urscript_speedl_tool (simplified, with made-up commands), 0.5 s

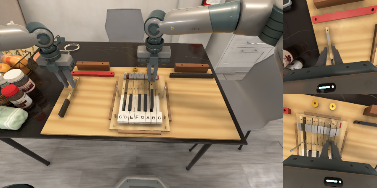R 50 466 467, 0 100 0, 100 0 -3, 11. L -357 501 460, 0 100 0, 100 0 -3, 23. Base. Head 2 51. Camera 564, 0 78 62, 100 0 0

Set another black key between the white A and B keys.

right: speedl(in_tool([-0.002, 0.000, 0.035, 0.01, 0.00, 0.00]), a=5)
right: rq_move(254)
left: speedl(in_tool([-0.001, 0.003, 0.044, 0.00, 0.00, 0.00]), a=5)
left: rq_move(208)
set_base([0.000, 0.000, 0.000])
set_head([0.00, 0.00])
